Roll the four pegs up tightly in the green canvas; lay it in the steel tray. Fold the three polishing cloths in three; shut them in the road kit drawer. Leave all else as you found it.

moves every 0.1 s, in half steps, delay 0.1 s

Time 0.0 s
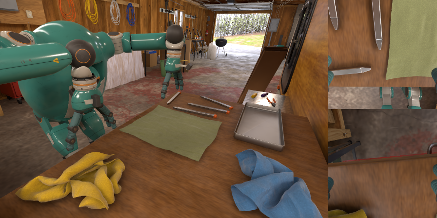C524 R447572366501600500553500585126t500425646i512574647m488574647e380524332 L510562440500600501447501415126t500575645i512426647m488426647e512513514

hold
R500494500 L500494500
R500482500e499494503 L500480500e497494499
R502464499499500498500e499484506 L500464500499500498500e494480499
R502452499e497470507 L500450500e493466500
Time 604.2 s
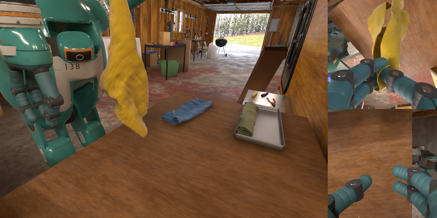C524 R446535322500600500415500553027t500478646i512521647m488521647e376474296 L472481367514592464587506549000t500502644i512499647m488499646e501447449

hold
hold
hold
hold
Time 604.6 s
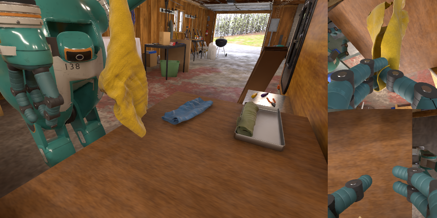C524 R446535322500600500415500553027t500478646i512521647m488521647e376474296 L472481367514592464587506549000t500502644i512499647m488499646e501447449

hold
hold
hold
hold
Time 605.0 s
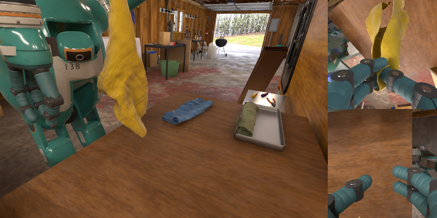C524 R446535322500600500415500553027t500478646i512521647m488521647e376474296 L472481367514592464587506549000t500502644i512499647m488499646e501447449

hold
hold
hold
L479508489505498508500
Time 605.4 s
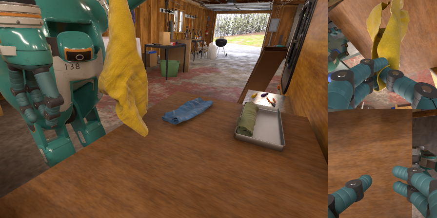C524 R446535322500600500415500553027t500478646i512521647m488521647e376474296 L472481367514592464587506549000t500502644i512499647m488499646e501447449

L456516476510494514500
L443524466514492519500
L441530462515492524500
L451534469514492523500
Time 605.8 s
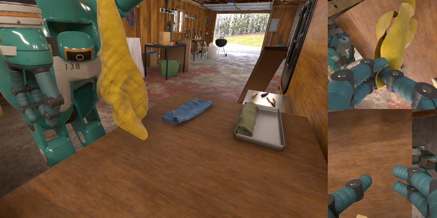C524 R446535322500600500415500553027t500478646i512521647m488521647e376474296 L464484363507595470585510552000t500502644i512499647m488499646e498447441

L471536479513494518500
L499536487512494510500
L527536491511496505500
L549538491509496501500
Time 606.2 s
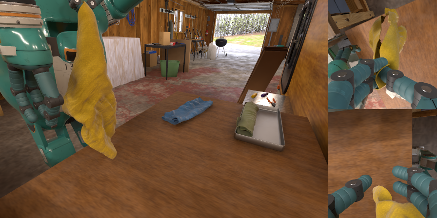C524 R446535322500600500415500553027t500478646i512521647m488521647e376474296 L457491358496598479581516557000t500502644i512499647m488499646e495452433

L560540491508496498500
L559540493507498497500
L554540494504500498500
L552538493504500498500
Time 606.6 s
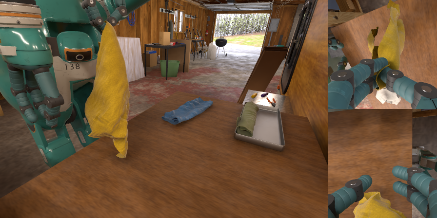C524 R446535322500600500415500553027t500478646i512521647m488521647e376474296 L467499356496599486579512561000t500502644i512499647m488499646e497457432

L549538494504500498500
L548540495504500498500
L549540494
L548540495502500497500
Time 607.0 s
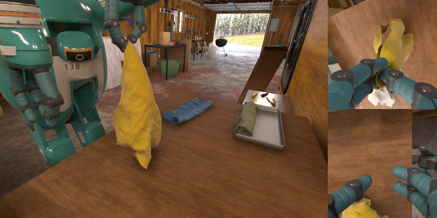C524 R446535322500600500415500553027t500478646i512521647m488521647e376474296 L480509355497599490579509561000t500502644i512499647m488499646e499462433

L548542495502500497500
L546544494504500498500
L544544495504500498500
L544546497502500497500
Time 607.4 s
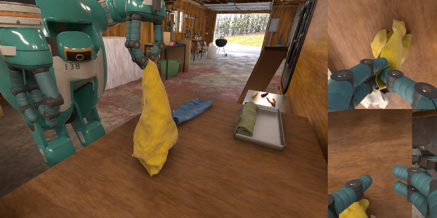C524 R446535322500600500415500553027t500478646i512521647m488521647e376474296 L490518354499600492579506561000t500502644i512499647m488499646e500467432

L543546496500500496500
L541546495500500496500
L540548497503502495500
L539550499503502495500
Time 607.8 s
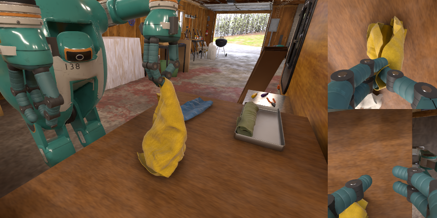C524 R446535322500600500415500553027t500478646i512521647m488521647e376474296 L500528353501600493580503560000t500502644i512499647m488499646e501473432

L537550498500502496500
L537550498500502496500
L537552498502502494500
L535552497502502494500
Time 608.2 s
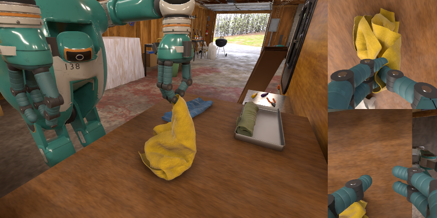C524 R446535322500600500415500553027t500478646i512521647m488521647e376474296 L508539353504600494581500559000t500502644i512499647m488499646e500479430

L535554497500502496500
L534560498500502496500
L535564497499504494500
L535564497497506493500
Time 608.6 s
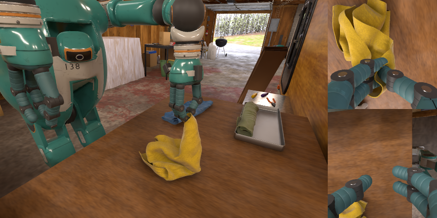C524 R446535322500600500415500553027t500478646i512521647m488521647e376474296 L516552352508600495582496558000t500502644i512499647m488499646e499486428

L534564498497506493500
L527554498
L519540500499502497500
L510520499
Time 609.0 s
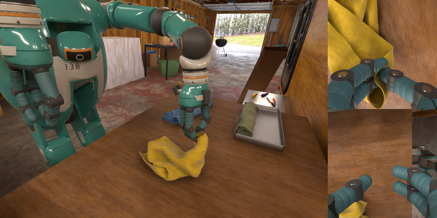C524 R446535322500600500415500553027t500478646i512521647m488521647e376474296 L523565352511599493583494555000t500502644i512499647m488499646e497493426

hold
hold
hold
R506502502t500496500i500504500m500504500
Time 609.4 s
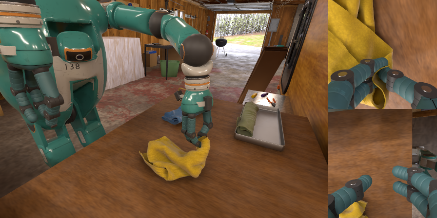C524 R446535322500600500415500553027t500478646i512521647m488521647e376474296 L525567351512599493584494554000t500502644i512499647m488499646e496495425

R514506504t500488500i500512500m500512500
R520508506t500480500i500520500m500520500e522500502
R525508506t500475500i500525500m500525500
R527508506t500474500i500527500m500526500
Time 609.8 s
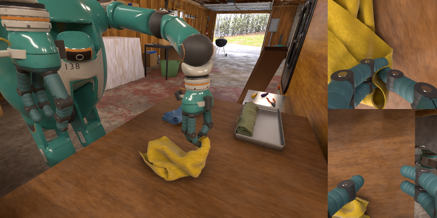C524 R449537323500600500415500553056t500463646i512535647m488536647e379474296 L525567351512599493584494554000t500502644i512499647m488499646e496495425

R531512508i500519499
R535512508m500510499
R537512509t500497499
R538512510
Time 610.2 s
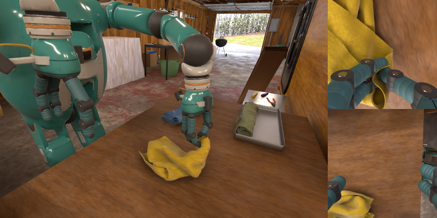C524 R456539325500600500415500553099t500442646i512557647m488557647e386476296 L525567351512599493584494554000t500502644i512499647m488499646e496495425

R541514510
R541514510
R541514510
R541514510
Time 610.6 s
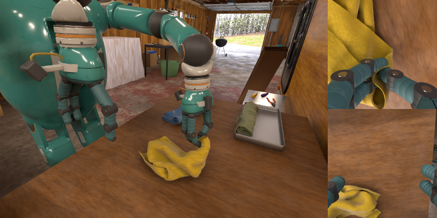C524 R464542327500600500415500553100t500441645i512558646m488558647e395479298 L525567351512599493584494554000t500502644i512499647m488499646e496495425

R540514511
R538514510
R537512509
R533510507
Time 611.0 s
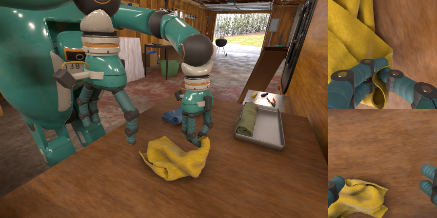C524 R474545329500600500415500553100t500441645i512558646m488558647e404482301 L525567351512599493584494554000t500502644i512499647m488499646e496495425

R531510508
R527510506
R523508505
R518506505
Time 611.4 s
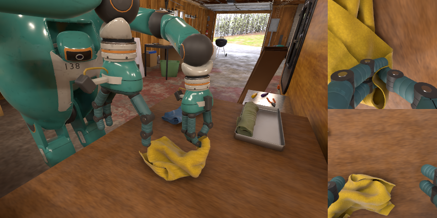C524 R481547331500600500415500553100t500441645i512558646m488558647e410484304 L525567351512599493584494554000t500502644i512499647m488499646e496495425

R514504504
hold
hold
hold
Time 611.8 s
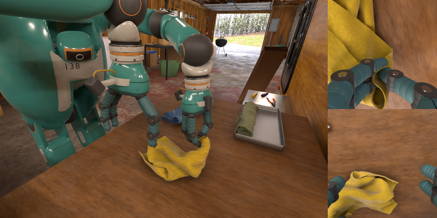C524 R483548332500600500415500553100t500441645i512558646m488558647e413485306 L525567351512599493584494554000t500502644i512499647m488499646e496495425

L502486504500506500500
L503470507501512498500
R500500500 L505454510501516498500
L506450513503518499500
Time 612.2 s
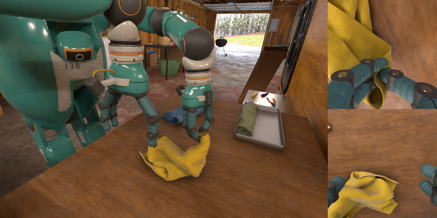C524 R483548332500600500415500553100t500441645i512558646m488558647e413485306 L525563352512599493587493549000t500502644i512499647m488498646e498493427

L507450514503520499500
L508452517504522498500
L511462519504524498500
L513474520503524499500
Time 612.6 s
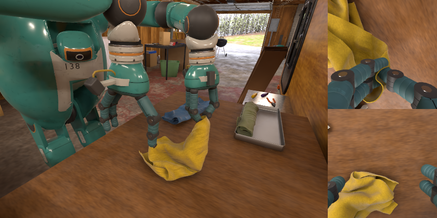C524 R483548332500600500415500553100t500441645i512558646m488558647e413485306 L527552356512599493593491535000t500502644i512499647m488498646e501486431

L517482525503522499500
L521486530504524498500
L524490532504526498500
L527492536503526499500
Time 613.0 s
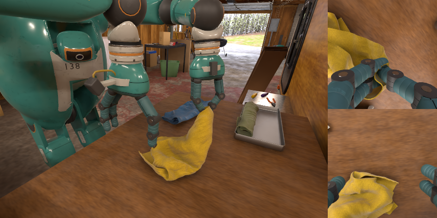C524 R483548332500600500415500553100t500441645i512558646m488558647e413485306 L531548362512599493598489517000t500502644i512500647m488498646e505484437

L527492536501524498500
L526494533502520497500
L520496527503516499500
L514498519503512499500
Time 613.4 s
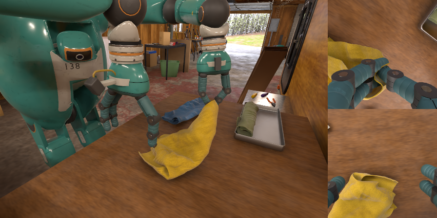C524 R483548332500600500415500553100t500441645i512558646m488558647e413485306 L537547369512599493599488501000t500502644i512500646m488498646e508482444

L508498510
L502500504500502500500
hold
hold
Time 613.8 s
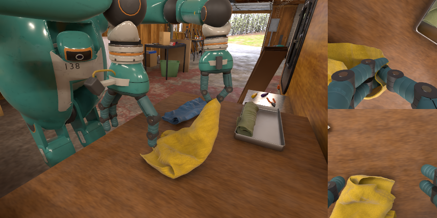C524 R483548332500600500415500553100t500441645i512558646m488558647e413485306 L538547371512599493599488496000t500502644i512500646m488498646e509482446

hold
hold
hold
hold
hold
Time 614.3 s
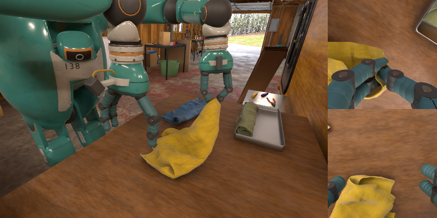C524 R483548332500600500415500553100t500441645i512558646m488558647e413485306 L538547371512599493599488497000t500503644i512500646m488498646e509482446

hold
hold
hold
hold
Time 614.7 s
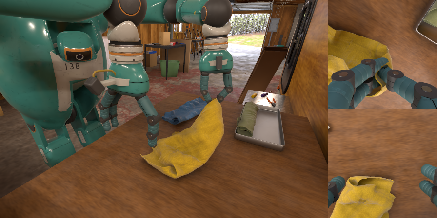C524 R483548332500600500415500553100t500441645i512558646m488558647e413485306 L538547371512599493599488497000t500503644i512500646m488498646e509482446

hold
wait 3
R502502504t500510500i500492500m500492500
R504502509t500515500i500487500m500488500
R506502513498500499500t500512500i500487500m500488500e507494504
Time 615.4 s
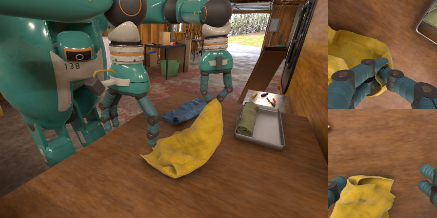C524 R483548332500600500415500553091t500446645i512554646m488554646e413485306 L538547371512599493599488497000t500503644i512500646m488498646e509482446

R508504517498500496500i500488500m500488500
R509504520i500488500m500488500
R509506520t500503500i500488500m500488500
R510508521499500497500t500506500i500488500m500488500
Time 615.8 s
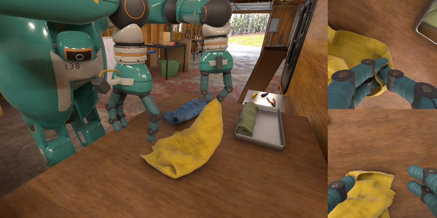C524 R485549335502600499415502553069t500455645i512541646m488541646e415485307 L538547371512599493599488497000t500503644i512500646m488498646e509482446

R509508523t500508500i500495500m500495500
R510508525498500499500t500512500i500495500m500495500
R513510525497500498500t500501500i500499500m500499500
R513510525498500496500t500507499i500492499m500492499
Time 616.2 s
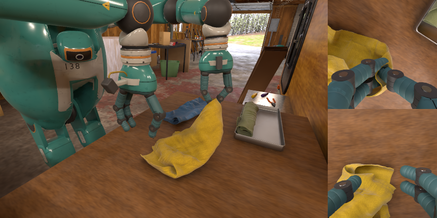C524 R487551341503600498415504553048t500465646i512530647m488531647e418486309 L538547371512599493599488497000t500503644i512500646m488498646e509482446

R512510526t500503500i500498500m500498500
R511512524498500496500t500505500m500499500
R513512525t500504500i500497500m500497500
R513512525499500497500t500513497i500490498m500490498
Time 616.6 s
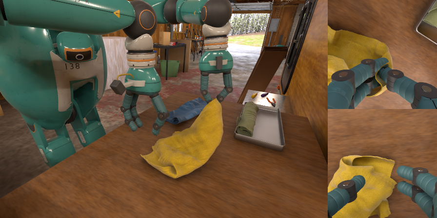C524 R490553346506600496416507553041t500469645i512527646m488527646e421488312 L538547371512599493599488497000t500503644i512500646m488498646e509482446

R513512525498500496500t500501500i500501500m500501500
R510512521
R510512521499500497500
R510512518499500497500
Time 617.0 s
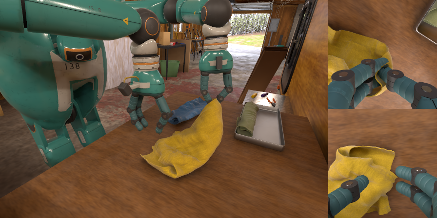C524 R492555351507600495416509553035t500473645i512525646m488525646e425489315 L538547371512599493599488497000t500503644i512500646m488498646e509482446

R508514517t500504500i500496500m500496500
R509516515499500497500t500511500i500489500m500489500
R510518514t500506500i500496500m500495500
R510522514498500499500t500507498i500495499m500495499
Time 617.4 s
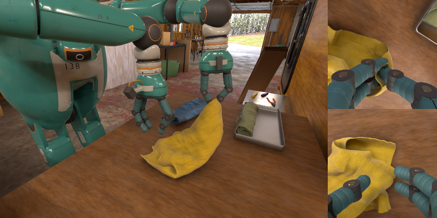C524 R495559355509599495416511553027t500478645i512521646m488521646e427491317 L538547371512599493599488497000t500503644i512500646m488498646e509482446

R510524514497500498500t500502500i500497500m500498500e513506513
R511524512t500503501i500496501m500496501
R511524512499500497500t500502501i500497501m500497501
R510524511t500509497i500493498m500493498
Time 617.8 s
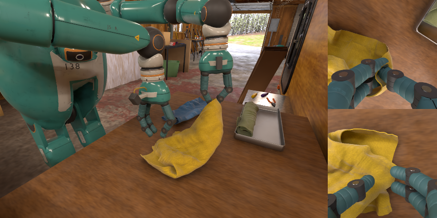C524 R497563358510599493416512553020t500481645i512518646m488519646e430493320 L538547371512599493599488497000t500503644i512500646m488498646e509482446

R508522510499500497500t500501500i500499500m500499500
R507516507
R504512505i500502501
R503508502
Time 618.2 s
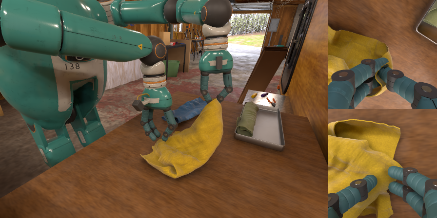C524 R499568360512599493416514553014t500484645i512515646m488515646e432496322 L538547371512599493599488497000t500503644i512500646m488498646e509482446

hold
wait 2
R498502499
R500504500
R500508500
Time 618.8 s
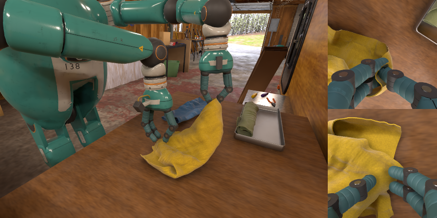C524 R499569360512599493416514553016t500483645i512516647m488516647e432497322 L538547371512599493599488497000t500503644i512500646m488498646e509482446

R500510500
R501512498
R501512498
R500512500501500503500
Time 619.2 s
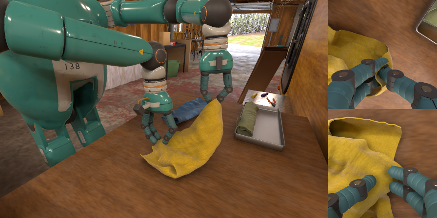C524 R499571360512599493416514553016t500483645i512516647m488516647e432498323 L538547371512599493599488497000t500503644i512500646m488498646e509482446

R502510501
R502510501
R500512500
R500512500
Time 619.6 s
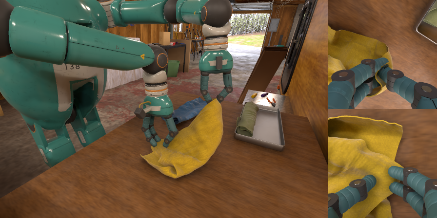C524 R500573360511599493416513553016t500483645i512516647m488516647e432500324 L538547371512599493599488497000t500503644i512500646m488498646e509482446

R500510500
R500508500
hold
R500502500
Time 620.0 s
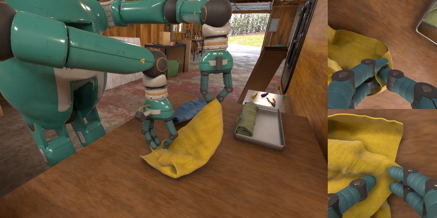C524 R500576360511599493416513553016t500483645i512516647m488516647e432501324 L538547371512599493599488497000t500503644i512500646m488498646e509482446

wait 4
R501502498
R501504498
R500506500
R500506500
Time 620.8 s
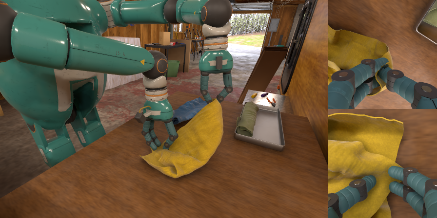C524 R500577359511599493416513553016t500483645i512516647m488516647e432501324 L538547371512599493599488497000t500503644i512500646m488498646e509482446

R500506500
R500506500
R500500500
hold
